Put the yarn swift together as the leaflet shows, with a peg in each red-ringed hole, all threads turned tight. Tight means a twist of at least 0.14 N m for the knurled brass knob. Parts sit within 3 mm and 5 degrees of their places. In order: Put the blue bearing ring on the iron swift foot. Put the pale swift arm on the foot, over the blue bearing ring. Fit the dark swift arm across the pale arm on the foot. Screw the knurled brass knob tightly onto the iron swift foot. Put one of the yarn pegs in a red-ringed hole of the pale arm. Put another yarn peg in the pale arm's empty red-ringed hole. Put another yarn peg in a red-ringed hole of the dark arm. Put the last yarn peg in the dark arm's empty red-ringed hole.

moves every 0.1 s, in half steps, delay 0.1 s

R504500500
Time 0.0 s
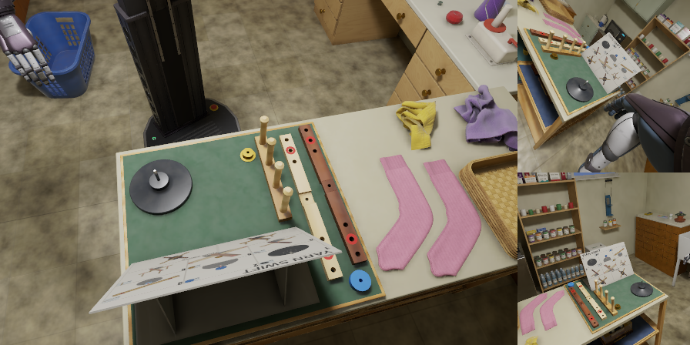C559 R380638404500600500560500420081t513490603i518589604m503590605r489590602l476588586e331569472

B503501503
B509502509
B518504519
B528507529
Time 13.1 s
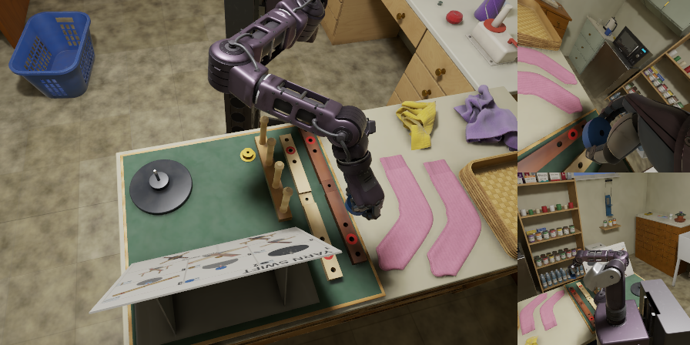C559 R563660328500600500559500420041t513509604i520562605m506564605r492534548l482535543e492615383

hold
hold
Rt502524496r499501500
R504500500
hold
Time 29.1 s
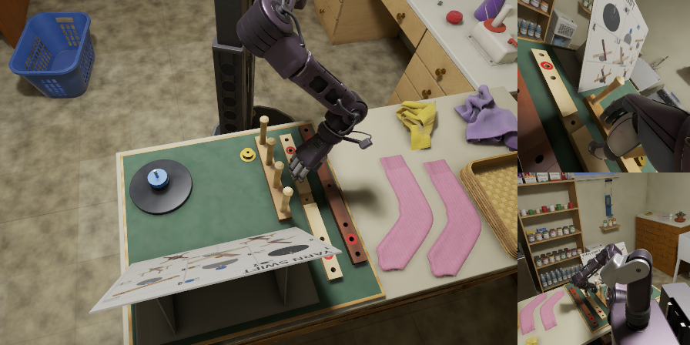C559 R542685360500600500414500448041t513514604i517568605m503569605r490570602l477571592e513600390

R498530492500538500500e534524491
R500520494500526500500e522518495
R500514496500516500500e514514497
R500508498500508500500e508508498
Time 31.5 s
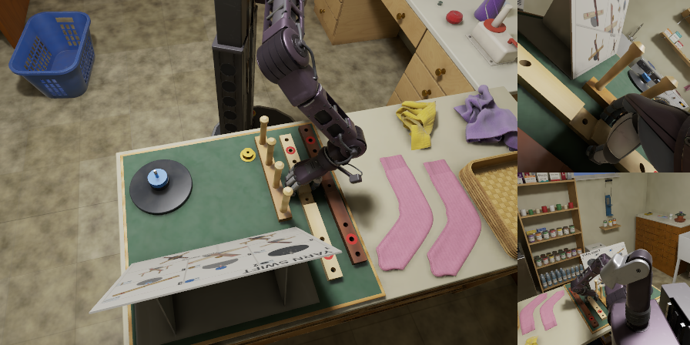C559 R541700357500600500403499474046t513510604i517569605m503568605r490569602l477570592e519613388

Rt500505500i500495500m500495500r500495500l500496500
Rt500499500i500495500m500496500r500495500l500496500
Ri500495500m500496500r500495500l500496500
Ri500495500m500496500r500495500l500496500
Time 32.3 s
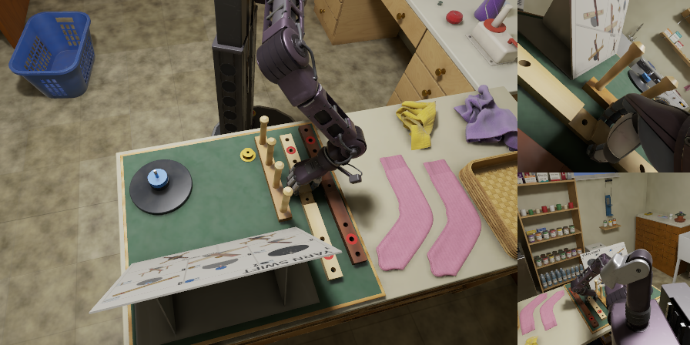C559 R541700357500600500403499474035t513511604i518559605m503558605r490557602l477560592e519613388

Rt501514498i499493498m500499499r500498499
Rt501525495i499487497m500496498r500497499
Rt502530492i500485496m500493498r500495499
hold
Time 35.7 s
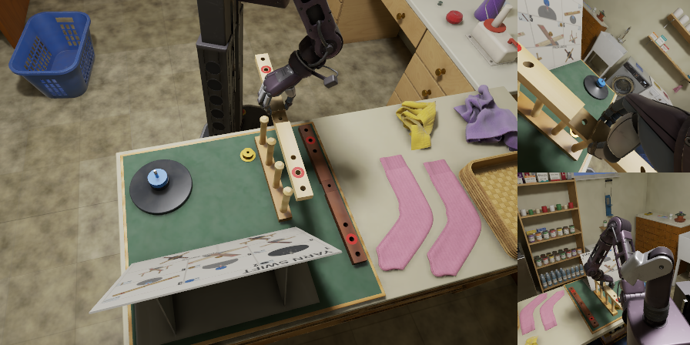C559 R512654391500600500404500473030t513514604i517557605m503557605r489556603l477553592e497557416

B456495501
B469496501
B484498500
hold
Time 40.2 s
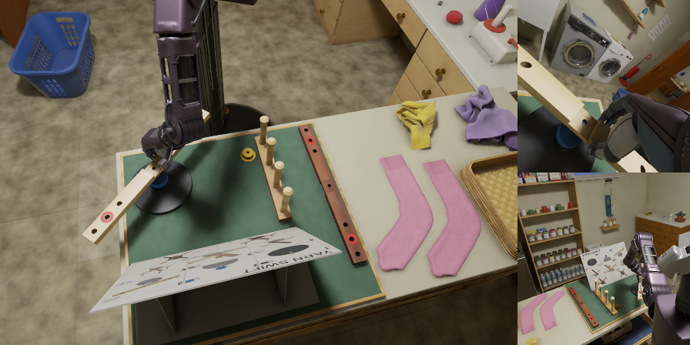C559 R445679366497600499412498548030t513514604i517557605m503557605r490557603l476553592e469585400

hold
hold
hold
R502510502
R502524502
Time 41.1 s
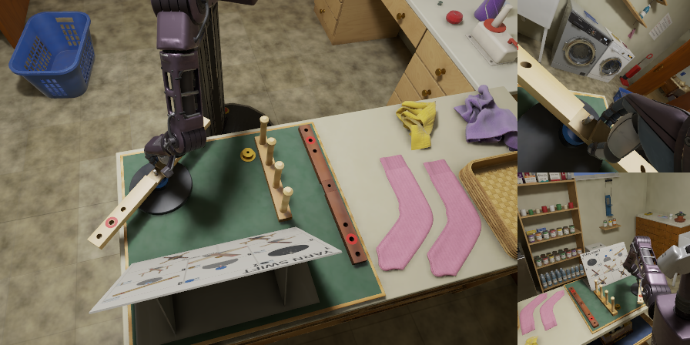C559 R445686366497600499412498548030t513514604i517557605m503557605r490557603l476553592e469590398

hold
R502498502500500500500t501523495i500488497m500494498r500496499l501500500
Rt500508499i500496499m500498499r500498500l501500500
Rt500499500i500501500m500501500r500501500l500501500
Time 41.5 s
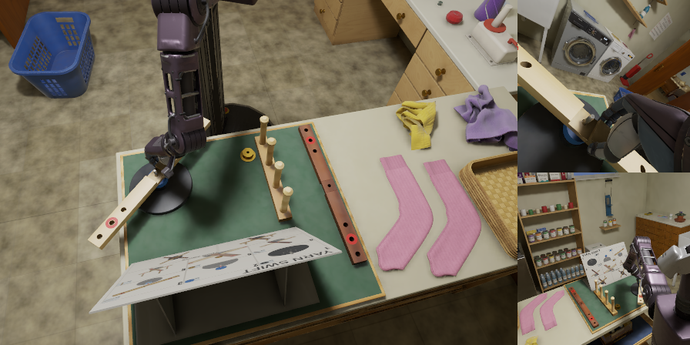C559 R445686366497600499412498548032t513513605i518558606m503558605r489557603l477553592e469590398

Rt500497500i500503500m500503500r500503500l500503500
Rt500495500i500505500m500505500r500505500l499506500
Rt500492500i500512500m500512500r500510500l500515500
Rt500496500i500510500m500510500r500510499
Rt500500499i500506500m500506500r500508499l501510500
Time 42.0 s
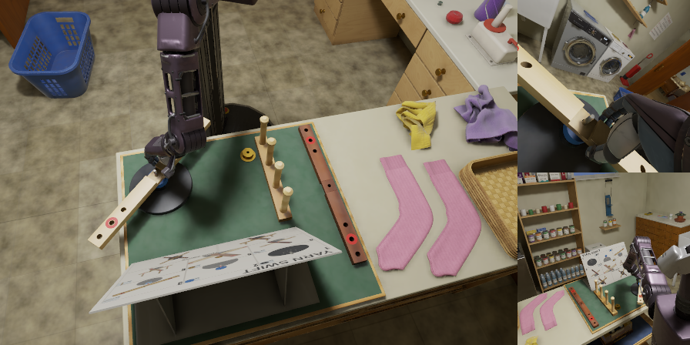C559 R445686366497600499412498548047t513507605i518567606m503566606r489565603l476564592e469590398

Rt500502500l500506499
Rt500502500
R502496502
R502478502
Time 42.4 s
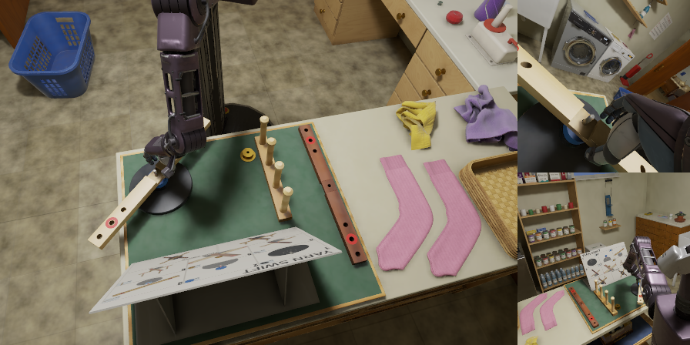C559 R445686366497600499412498548049t513508604i518570606m503570605r489570602l477572591e469590398

R502460502500500498500
R502446502
R502442504502500498500
R502432502502500498500
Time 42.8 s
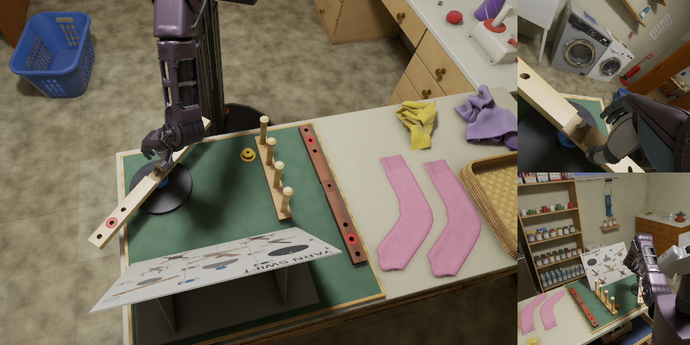C559 R445677366498600499412499548049t513509604i518570606m503570605r489570602l477572591e468583401

R500426502
R500430502500500498500
R502444502500500496500
R502468502
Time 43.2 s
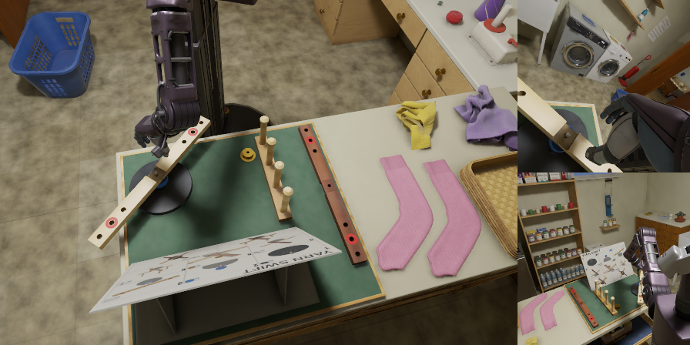C559 R445663366500600500412500548049t513509604i518570606m503570605r489570602l477572591e467575406

R502488500
hold
hold
hold
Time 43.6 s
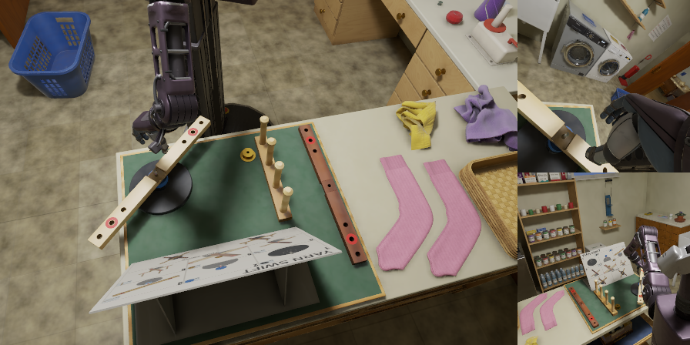C559 R445662366500600500412500548049t513509604i518570606m503570605r489570602l477572591e467574407

B502501500
B509504500
B519509500
B529514500
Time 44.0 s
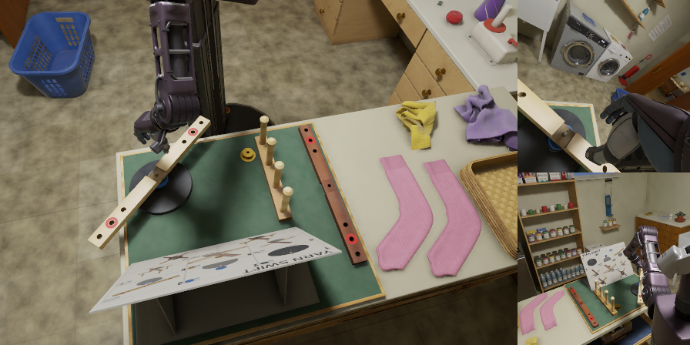C559 R448662367501600500412501548049t513509604i518570606m503570605r489570602l477572591e471574408

B538518500
B546521500
B551523501
B556525501
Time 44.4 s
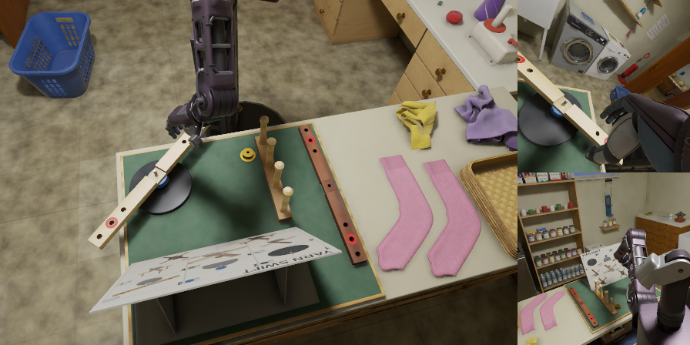C559 R470662372500600500412500548049t513509604i518570606m503570605r489570602l477572591e492574413

B559527500
B561528500
B560528501
B557526501
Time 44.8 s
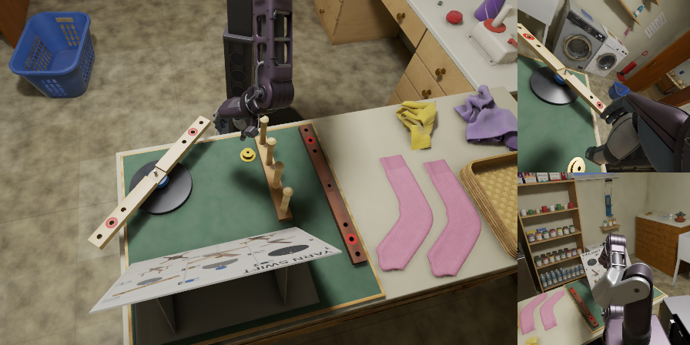C559 R499662378500600500412500547049t513509604i518570606m503570605r489570602l477572591e520574419

B554525500
B548523500
B542520501
R498498504 B534516501
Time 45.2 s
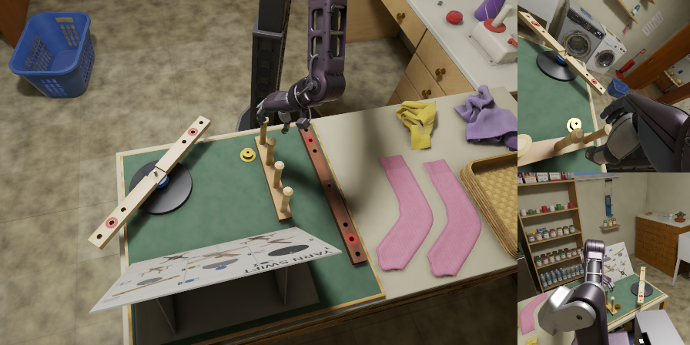C559 R522662384500600500412500547049t513509604i518570606m503570605r489570602l477572591e543574425

B525511500
B515507500
hold
hold
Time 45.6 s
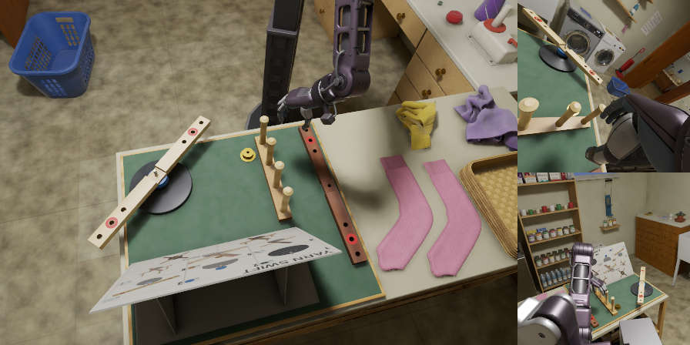C559 R531662386500600500412500547049t513509604i518570606m503570605r489570602l477572591e551574427

hold
hold
hold
hold
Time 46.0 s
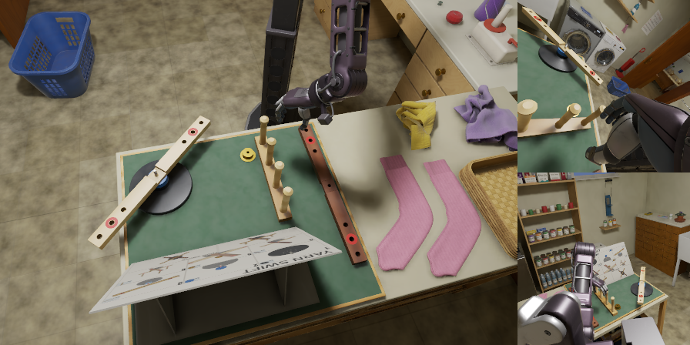C559 R530662386500600500412500547049t513509604i518570606m503570605r489570602l477572591e551574427

hold
hold
R514512495500492500500
R529524487500484500500
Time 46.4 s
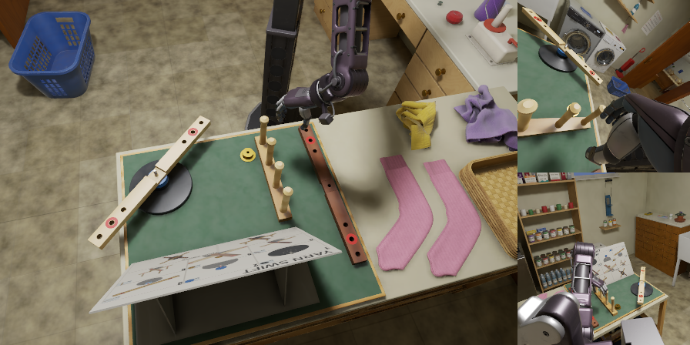C559 R530663385500600500411500546049t513509604i518570606m503570605r489570602l477572591e551574427

R543540480500472500500
R553552472500462500500
R561562466500450500500
R563566464498444500500
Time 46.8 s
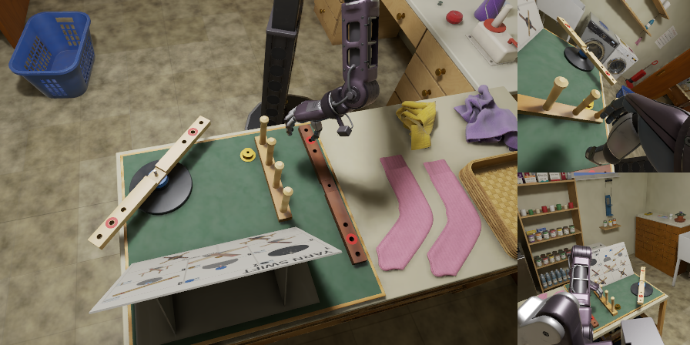C559 R540673380500600501403500522049t513509604i518570606m503570605r489570602l477572591e555580422

R564568462498442500500
R562566462498444500500
R553558464498452500500
R545548470498464500500
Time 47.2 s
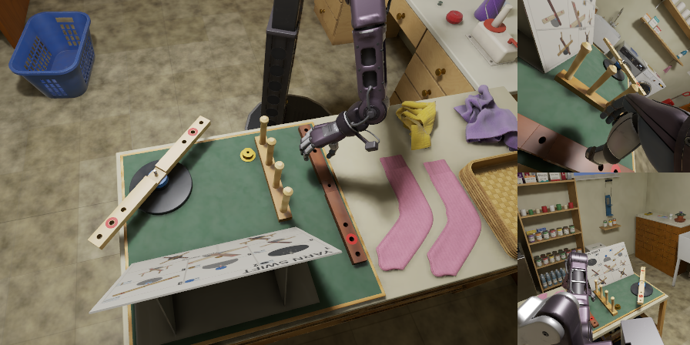C559 R552686372500600500401500485049t513509604i518570606m503570605r489570602l477572591e559590417

R535534477500476500500
R525524485500484500500
hold
R504502500
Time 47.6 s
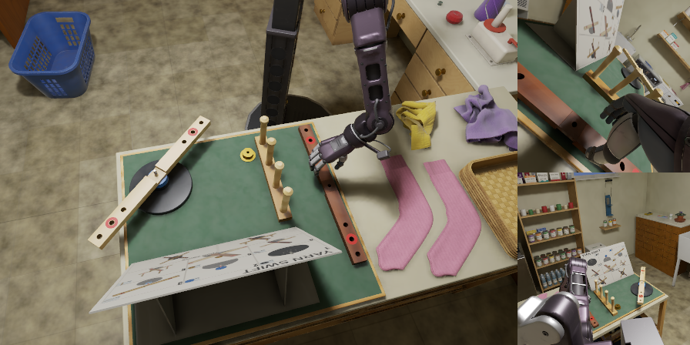C559 R557691368500600501404500472049t513509604i518570606m503570605r489570602l477572591e560596415

hold
hold
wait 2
R500518502t500501500r500499500l500499500
R500538500500498498500t500506500i500498500m500498500
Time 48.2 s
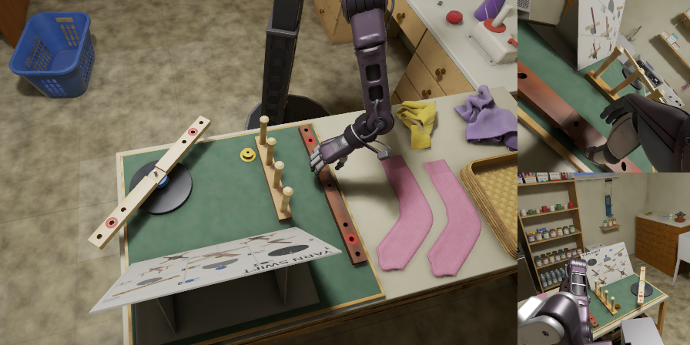C559 R557692368500600500404500473049t513509604i518570606m503570605r489570602l477572591e560597415

R500546500t500501500i500501500m500499500
R500538502498500500500i500499500r500499500
R500522504
hold
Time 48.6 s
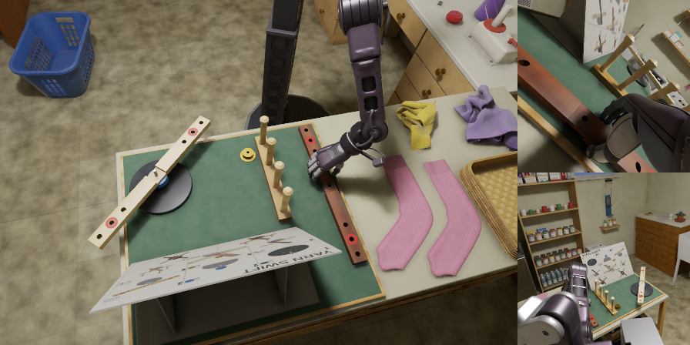C559 R557700368500600500404500472046t513510604i518569606m503569605r489569602l477571591e560603414

hold
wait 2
Rt500505500i500495500m500495500r500495500l500493500
hold
Rt500505500i500495500m500495500r500495500l500493500
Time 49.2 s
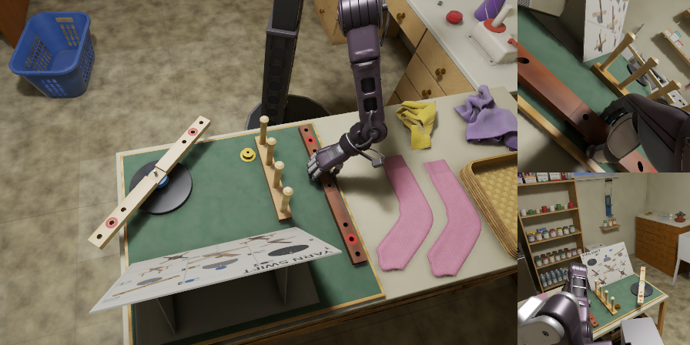C559 R556700368500600500404500472040t513513604i518565606m503565605r489566602l477566591e560603414

Rt500504500i500494500m500495500r500495500l500493500
Rt500499500i500494500m500495500r500495500l500494500
Ri500493500m500495500r500495500l500494500
Rt500501500i500498500m500499500r500494500
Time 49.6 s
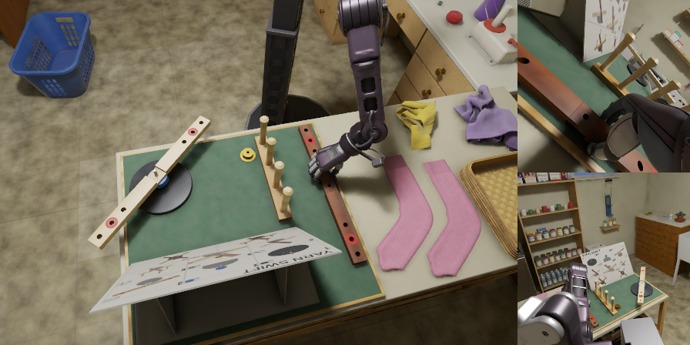C559 R556700368500600500404500472035t513513605i518560606m503560606r489560602l476558591e560603414

Rt501513498i500494498m500498499r500494500
Rt502524495i500490497m500495498
Rt502531491i499486496m501493498r500496499
Ri499486496r501495498
Rt502530491i499484496m500492498r501494498l500498500
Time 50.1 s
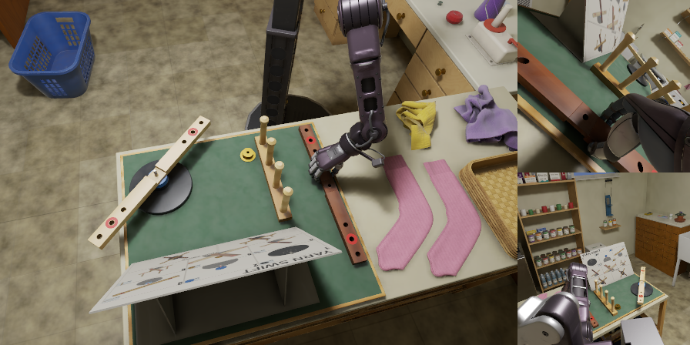C559 R557700368500600500404500472031t513516604i517559605m504559605r489558603l476556591e560603414

R502496502500500500500i500484495m500492497
R502480502r500495499
R500460506
R495440522
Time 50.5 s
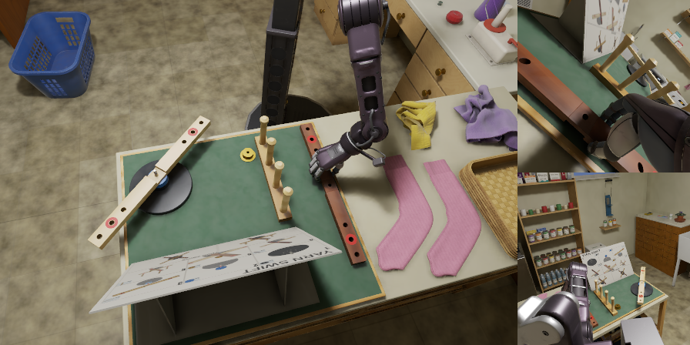C559 R557697369500600500404500472031t513515605i518558606m503558605r489558602l477555591e560600414

R490426540
R488412560
R485400573
R481394583
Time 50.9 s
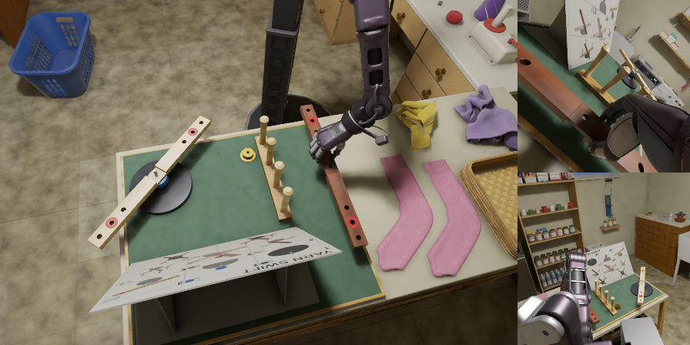C559 R554681379500600499404500472031t514515605i518558606m503558605r489558602l477555591e559581421

R481394583
R481402579
R483412573502500500500
R488430560
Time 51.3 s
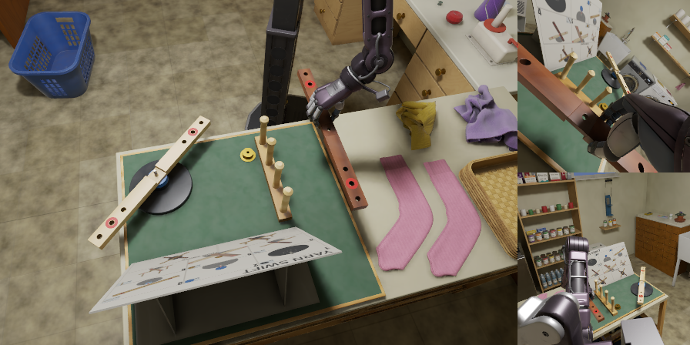C559 R550661394500600499404500472031t513515605i518558605m503558605r489558602l477555591e557561435

R492448544
R497470524
R500488510
hold
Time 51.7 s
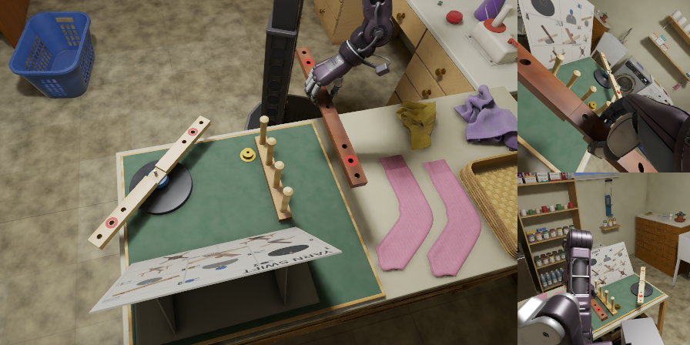C559 R549654400500600500404500472031t513515605i518558605m503558605r489558602l477555591e555555443

hold
hold
B498499500
B493497500
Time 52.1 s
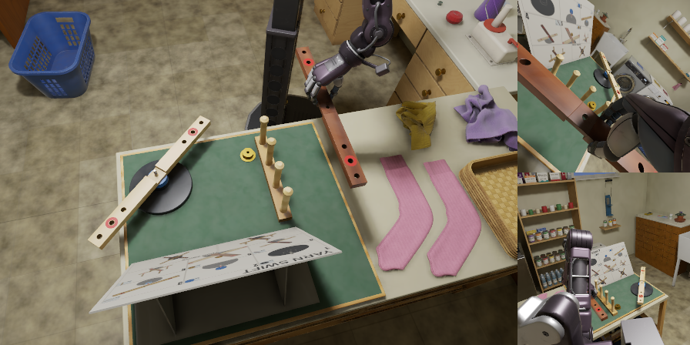C559 R549654400500600500404500472031t513515605i518558605m503558605r489558602l477555591e555555442

B486494500
B479490500
B472487500
Rt500530490m500493498r501495498l501499500 B465484500
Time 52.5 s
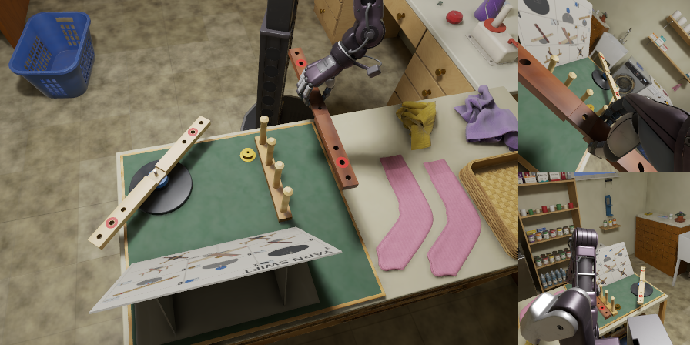C559 R540654398500600500404500472031t513515605i518558605m503558605r489558602l477555591e546555440

B460482500
B455480500
B449477500
B445475500
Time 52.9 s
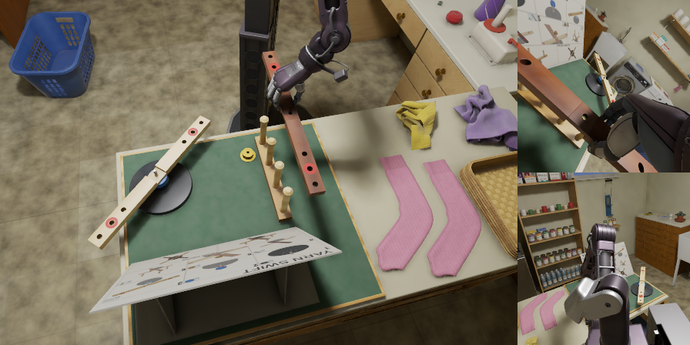C559 R519654393500600500404500472030t513516605i518559606m503558605r490558602l477554591e525555435

B441474500
B438472500
B437472500
B436471500
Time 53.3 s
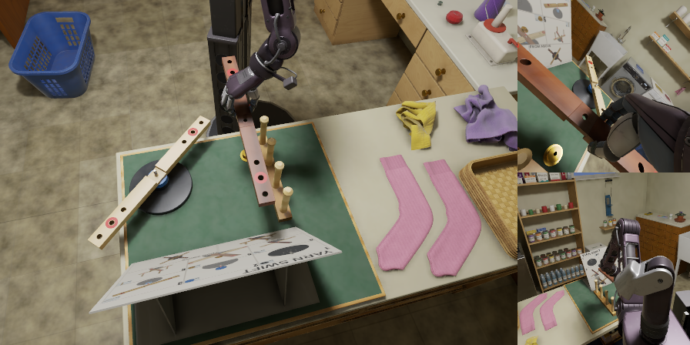C559 R490654386500600500404500472030t513516605i518559606m503558605r490558602l477554591e496555429

B437471500
B437471500
B437472500
B440473500
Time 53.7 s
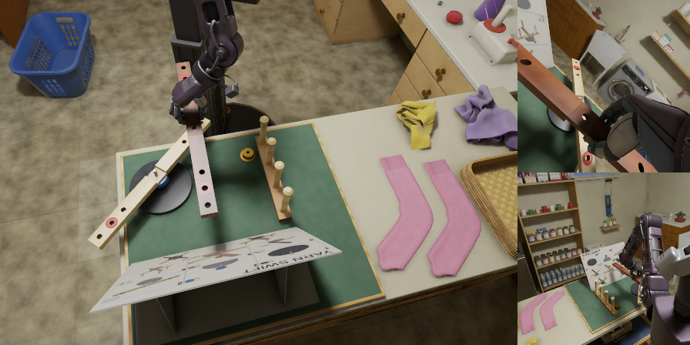C559 R460655379500600500404500472030t513516605i518559606m503558605r490558602l477554591e466555422

B444475500
B447476500
B451478500
B456480500
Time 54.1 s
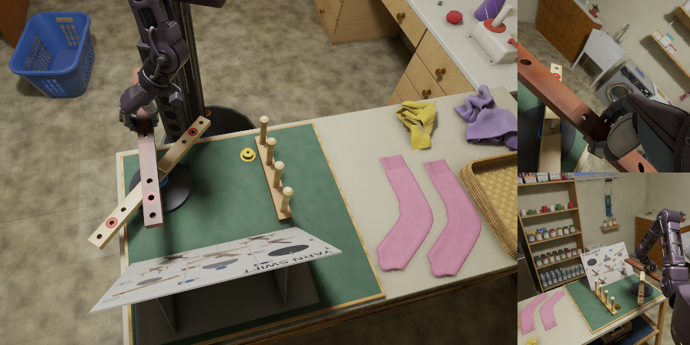C559 R434654373500600500404500472030t513516605i518559606m503558605r490558602l477554591e441555416

B463483500
B469486500
R506498502 B475489500
Rm501493498r500496499l499500500 B482492500
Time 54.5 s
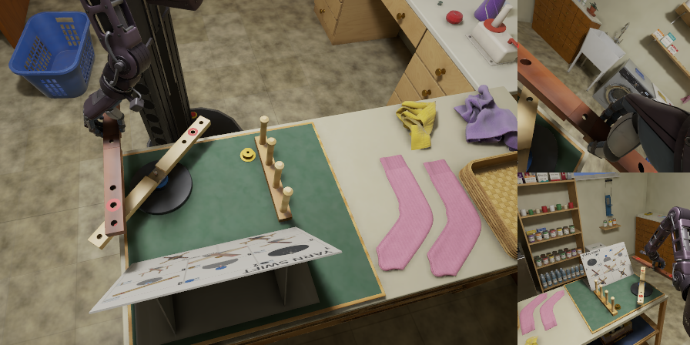C559 R419655369500600500404501472030t513516605i518559606m503558605r490558602l477554591e426555412

B489495500
hold
hold
R506500502 B500500500
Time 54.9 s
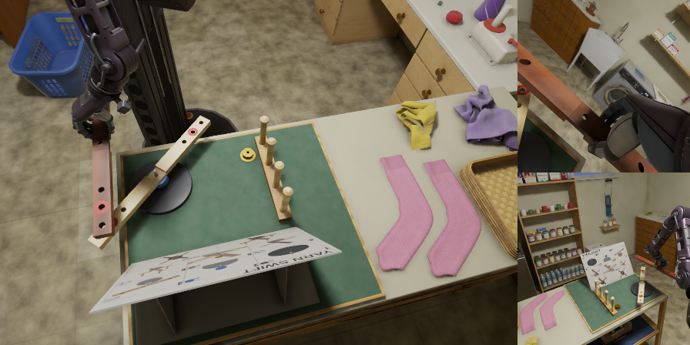C559 R416655369500600500404500472030t513516604i518559606m504559605r489558602l476555591e423555411

R512508500500492500500
R518518497500480500500
R528526495498468500500
R536532495498460500500
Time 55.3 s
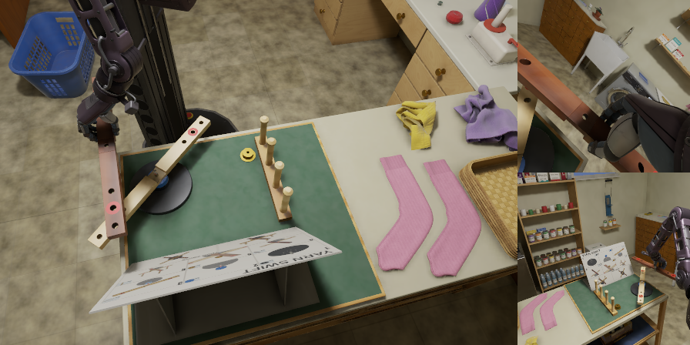C559 R419658368500600500408500460030t513516604i518559606m504559605r489558602l476555591e424557409

R542538494500452500500
R544540490500446500500
R544540490500444500500e473538471
R542538490498448500500e463544471
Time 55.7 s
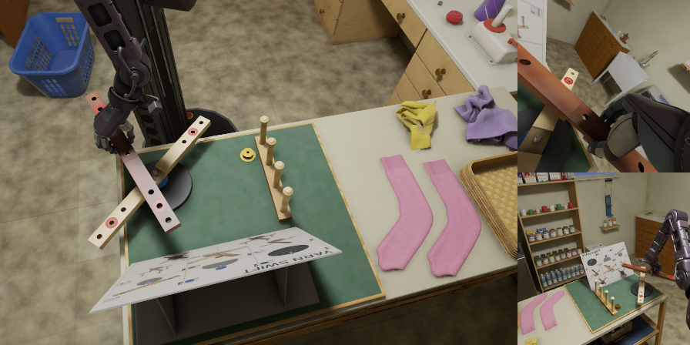C559 R428666366499600501428500431030t513516604i518559606m504559605r489558602l476555591e423562404

R538534490498456498500
R534528491498466498500
R528522495500476500500t499529491l501499500
R522514497500484500500
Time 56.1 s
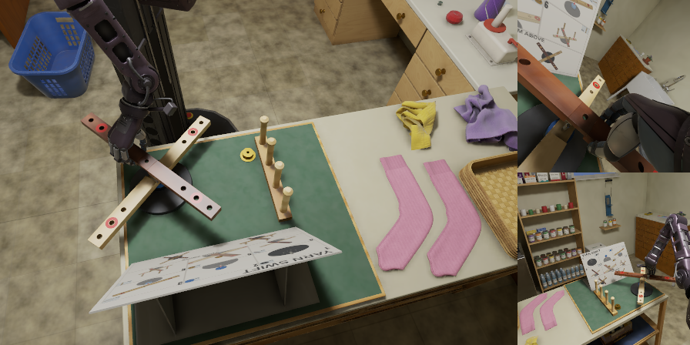C559 R434672364500600500447500415030t513516604i518559606m504559605r489558602l477555591e420569399

R514506499498490500500
hold
hold
R500498502
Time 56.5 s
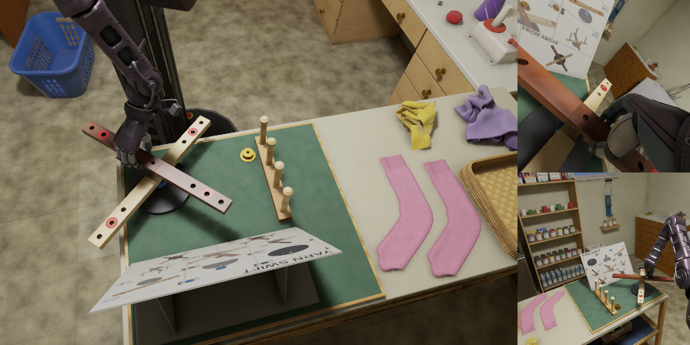C559 R436673363500600499451499413031t512516604i518559606m504559605r489559602l477555591e420570398

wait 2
R496516502498500498500t501529491i499484496l500499500
R494530502496502498500
R494530502
R498518502
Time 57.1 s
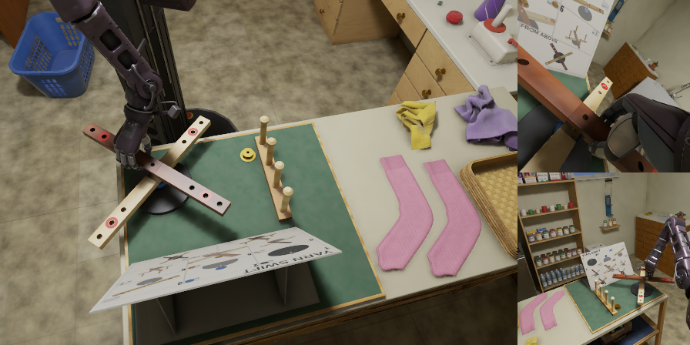C559 R435677363501600498451499413031t512516604i518559606m504559606r489559602l477554591e419574395

R500518502
R502522502
R502518502
hold
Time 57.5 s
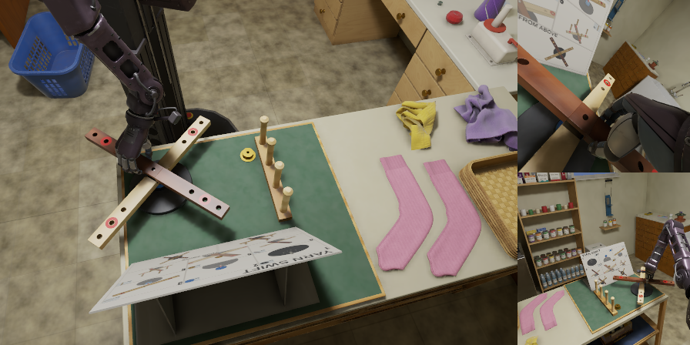C559 R435682363501600498450499413031t512516604i518559606m504559606r489559602l477554592e419578393

hold
hold
R496502502494500502500
R494506502490500502500
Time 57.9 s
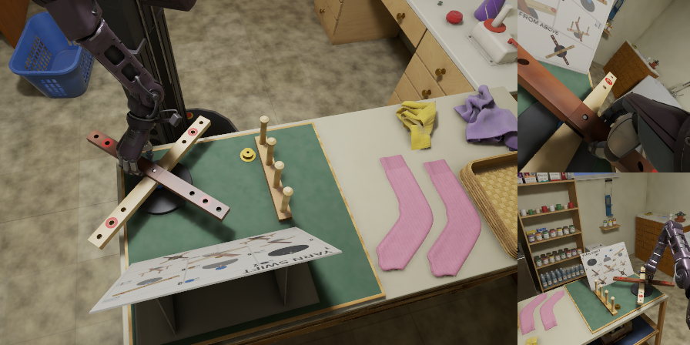C559 R435682363501600498450498413031t512516605i518559606m504559606r489559602l477554592e419579393

R496508502490500502500t502529491r501494498l499499500
R496508502
R498506506
R500502508
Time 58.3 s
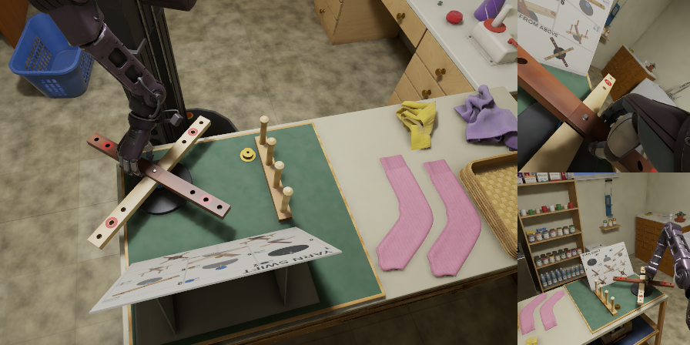C559 R434684363500600492451493413031t513515605i518558606m504559605r490558602l477554592e419581392

R502500510
R504502510t501530490r500496499l499499500
R504502508504500498500
R502500502506500498500
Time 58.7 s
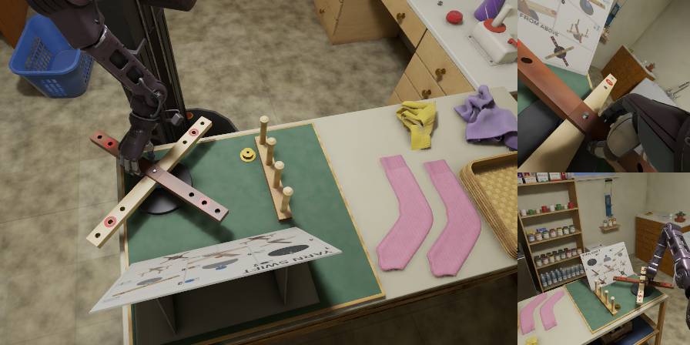C559 R435685364500600492451493413030t514516605i518559606m504559605r490558602l476553591e419582391

R502498496506500498500
R504498492508500498500
R502500494
R498500500
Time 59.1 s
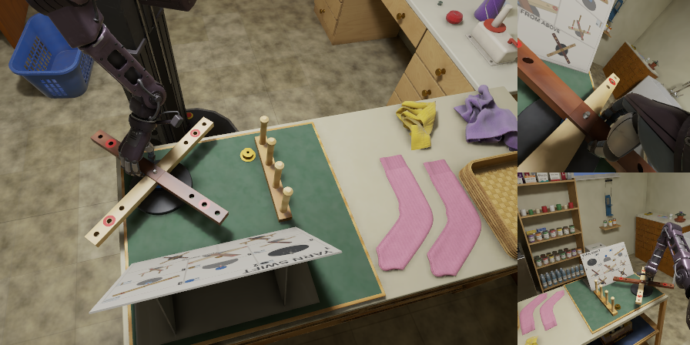C559 R435685363501600498451499413030t514516604i518559606m504559606r490558602l476553592e419581392

Rt500529491i499484495l501500500
hold
hold
hold
